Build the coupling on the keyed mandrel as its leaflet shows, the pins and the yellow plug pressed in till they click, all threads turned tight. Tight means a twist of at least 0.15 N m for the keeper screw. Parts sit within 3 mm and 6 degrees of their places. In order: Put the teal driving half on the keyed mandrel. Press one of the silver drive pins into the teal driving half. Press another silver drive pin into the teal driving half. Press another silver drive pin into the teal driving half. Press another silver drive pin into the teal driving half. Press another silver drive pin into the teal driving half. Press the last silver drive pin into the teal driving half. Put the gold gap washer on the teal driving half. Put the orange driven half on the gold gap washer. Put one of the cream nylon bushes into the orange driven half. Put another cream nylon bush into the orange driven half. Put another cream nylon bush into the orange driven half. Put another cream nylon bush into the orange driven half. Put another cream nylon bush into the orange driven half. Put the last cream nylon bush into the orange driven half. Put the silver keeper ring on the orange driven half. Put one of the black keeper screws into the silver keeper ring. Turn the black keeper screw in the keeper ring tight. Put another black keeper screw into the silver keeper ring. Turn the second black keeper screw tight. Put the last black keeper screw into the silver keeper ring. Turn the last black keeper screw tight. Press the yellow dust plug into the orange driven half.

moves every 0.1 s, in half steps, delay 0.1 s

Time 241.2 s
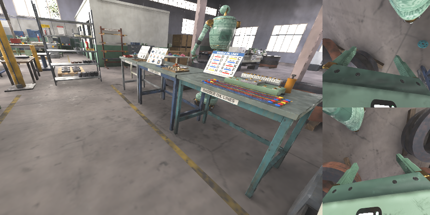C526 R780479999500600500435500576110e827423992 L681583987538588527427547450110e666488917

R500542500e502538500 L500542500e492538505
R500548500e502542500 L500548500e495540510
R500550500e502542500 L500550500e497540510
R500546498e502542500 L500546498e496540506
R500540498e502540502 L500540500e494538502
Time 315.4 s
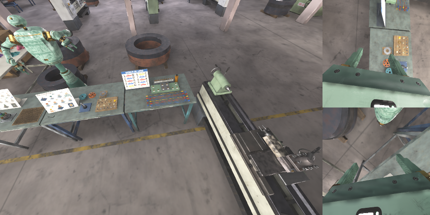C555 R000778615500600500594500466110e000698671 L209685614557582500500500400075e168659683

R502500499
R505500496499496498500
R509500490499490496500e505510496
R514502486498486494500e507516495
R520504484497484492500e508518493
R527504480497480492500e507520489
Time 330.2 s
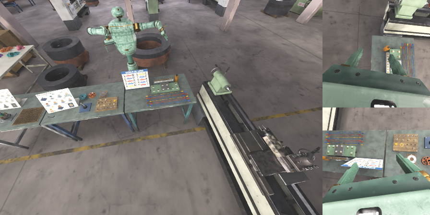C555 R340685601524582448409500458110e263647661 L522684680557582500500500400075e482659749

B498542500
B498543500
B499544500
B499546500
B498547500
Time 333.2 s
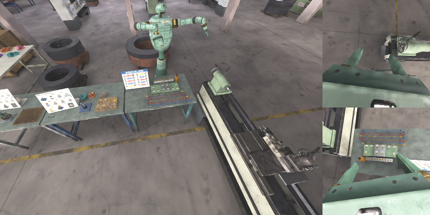C555 R496685634524582448409500458110e420647695 L678685713557582500500500400075e639659782

B499542500
B499541500
B498539500
B498537500
B499536500
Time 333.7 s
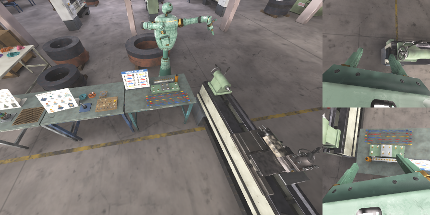C555 R517685638524582448409500458110e441647699 L699685718557582500500500400075e661659787

B499534500
B499533500
B499531500
B499530500
B499528500
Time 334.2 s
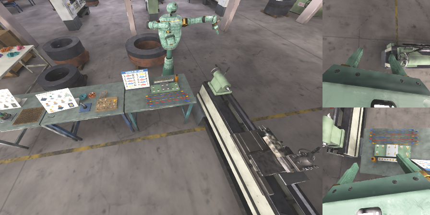C555 R533685641524582448409500458110e456647702 L715685721557582500500500400075e675659790

B500526500
B500524500
B499522500
B499520500
B499518500
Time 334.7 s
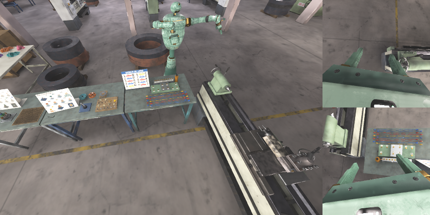C555 R547685644524582448409500458110e469647705 L729685724557582500500500400075e688659793

B500517500
B500515500
B499512500
B499510500
B500508500
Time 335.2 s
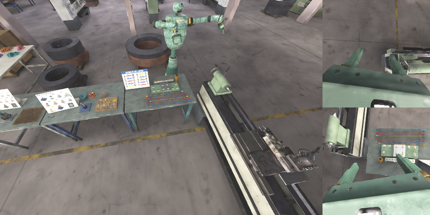C555 R556685646524582448409500458110e478647707 L738685726557582500500500400075e697659795

B500506500
B500504500
hold
B500501500
B500503500
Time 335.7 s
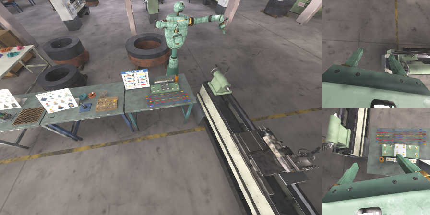C555 R558685647524582448409500458110e480647707 L740685726557582500500500400075e699659795

B500505500
B500506500
B500508500
B500511500
B499513500
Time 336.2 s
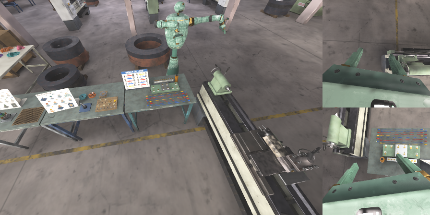C555 R560685647524582448409500458110e483647708 L742685727557582500500500400075e702659796

B499514500
B500516500
B500519500
B499521500
B499523500
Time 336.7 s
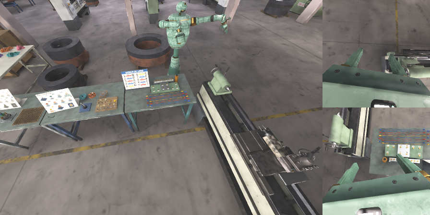C555 R568685649524582448409500458110e491647709 L750684728557582500500500400075e710659797

B499525500
B499526500
B499528500
B499530500
B499531500
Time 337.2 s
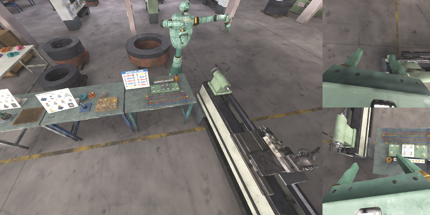C555 R582685652524582448409500458110e504647712 L764684731557582500500500400075e723659800

B499533500
B499535500
B499536500
B499538500
B499539500
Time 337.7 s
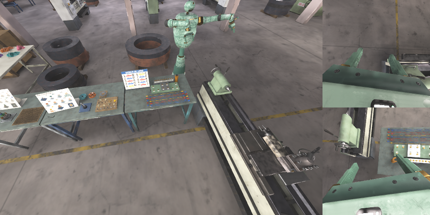C555 R600685656524582448409500458110e522647716 L782685735557582500500500400075e741659804

B499540500
B499542500
B499543500
B498544500
B498545500
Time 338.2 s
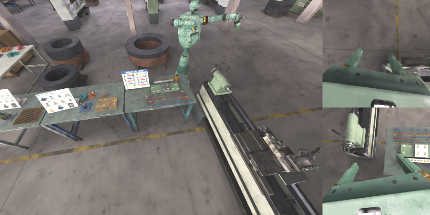C555 R621685660524582448409500458110e544647721 L803684739557582500500500400075e763659808

B499546499
B499547499
B499548500
B499549500
B498549500
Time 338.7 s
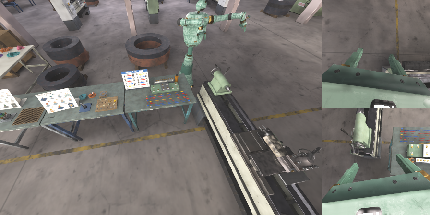C555 R646685665524582448409500458110e568647726 L828684744557582500500500400075e788659813

B498550500
B499550500
B499550500
B498551500
B498552500
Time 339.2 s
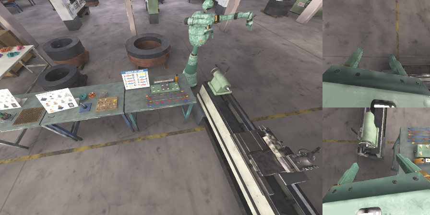C555 R672685671524582448409500458110e595647731 L854685750557582500500500400075e814659819

B499551500
B499551500
B498552500
B498551499
B499551499
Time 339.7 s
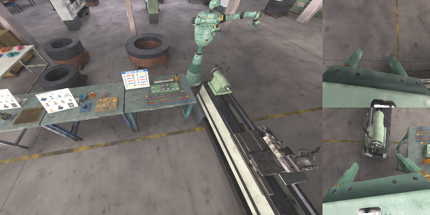C555 R699685677524582448409500458110e622647737 L882685756557582500500500400075e841659825

B499551500
B498550500
B498550500
B498549500
B499549500
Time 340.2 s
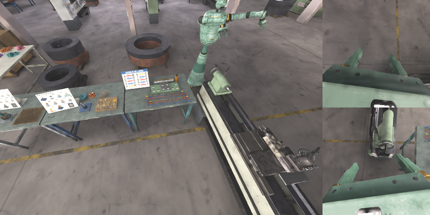C555 R726685682524582448409500458110e649647743 L908685761557582500500500400075e868659830

B499548500
B498548500
B498546500
B499545500
B499544500
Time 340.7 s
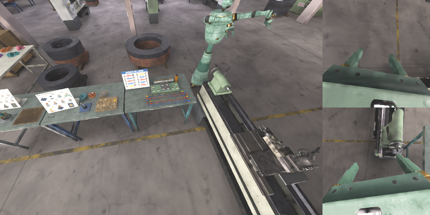C555 R754685688524582448409500458110e679647749 L936685767557582500500500400075e898659836

B499543500
B499542500
B499541500
B499540500
B499538499
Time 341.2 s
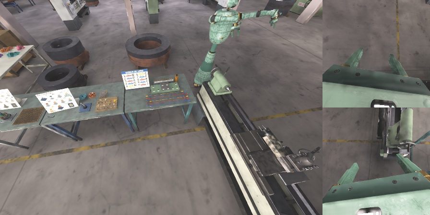C555 R774685692524582448409500458110e697647753 L956685771557582500500500400075e916659840

B499537499
B499535500
B499533500
B499532500
B499531500
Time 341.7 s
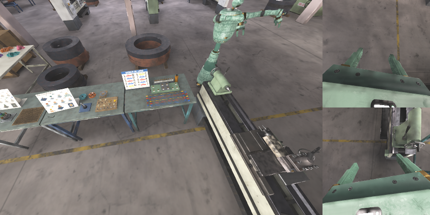C555 R793685696524582448409500458110e716647757 L975685774557582499499500400075e935659844

B499529500
B499527500
B499525500
B499523500
B499521500
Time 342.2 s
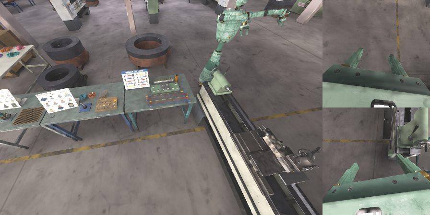C555 R808685699524582448409500458110e731647760 L991685778557582499499500400075e950659847

B500519500
B500517500
B499515500
B499513500
B500511500
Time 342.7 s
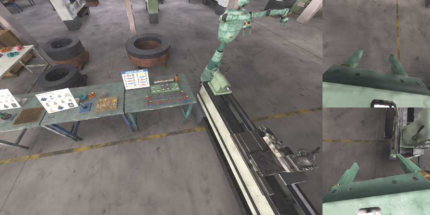C555 R818685701524582448409500458110e740647762 L999685780557582499499500400075e960659849

B500509500
B500507500
B500505500
B500503500
hold
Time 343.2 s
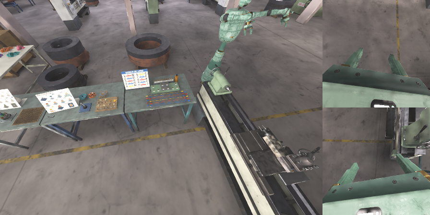C555 R822685702524582448409500458110e745647763 L999685780557582499499500400075e964659850

B500502498
B500504496
B500506495
B500508493
B500511490
